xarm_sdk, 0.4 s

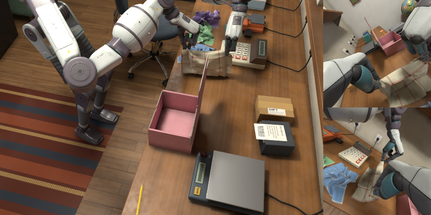R 648 22 923, -1 -1 -100, 98 19 -1, 0, tips 21 49 154, 25 66 155, 9 56 79. L 827 62 926, 0 0 -100, -28 96 0, 0, tips 20 -47 153, 25 -66 155, 9 -56 79. Base. Camera 1004 -1024 1743, -28 60 -75, 91 42 0
right.set_servo_cartesian([648.2, 21.6, 923.0, -179.5, 0.3, 100.9])
right.set_gripper_position(0)
right.move_thumb(20.5, 48.8, 153.8)
right.move_index(24.8, 65.6, 155.4)
right.move_middle(8.7, 55.7, 78.9)
left.set_servo_cartesian([826.5, 62.0, 926.4, -179.9, -0.2, -163.9])
left.set_gripper_position(0)
left.move_thumb(20.2, -47.1, 153.2)
left.move_index(24.8, -65.8, 155.4)
left.move_middle(8.5, -56.0, 78.8)
base.move(0.0, 0.0, 0.0)

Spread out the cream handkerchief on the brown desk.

right.set_servo_cartesian([654.5, -12.3, 891.7, -179.6, 0.2, 100.9])
right.set_gripper_position(4)
right.move_thumb(23.8, 72.2, 144.8)
right.move_index(29.6, 40.5, 144.6)
left.set_servo_cartesian([832.5, 28.3, 893.8, -179.8, 0.0, -163.9])
left.set_gripper_position(1)
left.move_thumb(22.1, -59.8, 149.2)
left.move_index(26.6, -51.8, 150.6)
left.move_middle(8.5, -56.1, 78.8)
base.move(0.0, -0.1, 0.0)
